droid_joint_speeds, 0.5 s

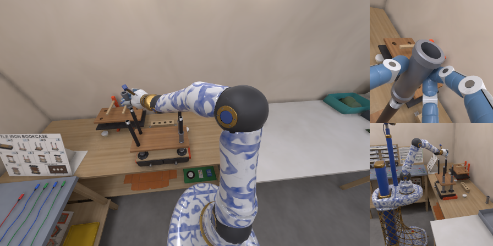R joints 2 18 37 108 -27 -17 102, 594 373 1243, 68 68 -26, 71 -71 0, 15, tips 0 -36 146, 5 2 147, -5 1 147. Torso joints 582. Base. Head -6 46. Camera 20 143 1608, 70 -7 -72, -10 -100 0

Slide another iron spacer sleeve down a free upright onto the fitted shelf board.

[0.00, 0.00, -0.03, 0.09, 0.04, -0.11, -0.04, 0.84, 0.000, 0.000, 0.000, 0.000, 0.000, 0.000, 0.000, 0.000, 0.000, 0.000, 0.000, 0.000, 0.000, 0.00, 0.00]
